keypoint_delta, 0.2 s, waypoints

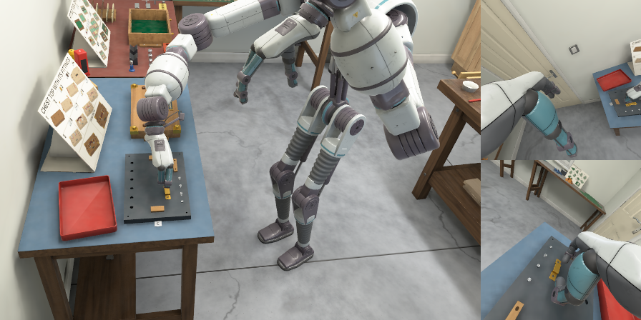R -162 1044 1111, 1 100 0, 25 0 -97, 22, tips 24 29 133, 25 88 135, 9 54 93. L 112 492 858, 0 100 0, 86 0 51, 119, tips 21 14 152, 30 -130 154, 6 -130 154. Base. Camera 1906, 6 64 77, 99 -10 0

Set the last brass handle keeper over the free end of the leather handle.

R501513490500500495499500504t500500500i500500499m500500500 L500499501500501499500500500 B500500500
